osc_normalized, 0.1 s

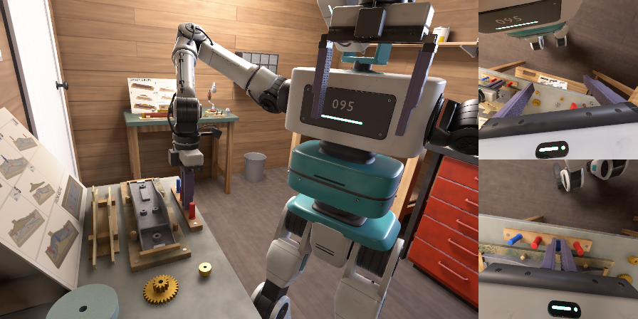R 351 -300 32, 0 0 -100, 41 91 0, 11. L 295 75 336, 0 0 -100, 0 100 0, 128. Base. Camera 762 204 422, -73 -58 -36, -64 76 6

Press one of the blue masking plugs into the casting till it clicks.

[0.000, 0.000, 0.000, 0.000, 0.000, 0.000, 1.00, 0.000, 0.000, 0.000, 0.000, 0.000, 0.000, -1.00, 0.000, 0.000, 0.000]
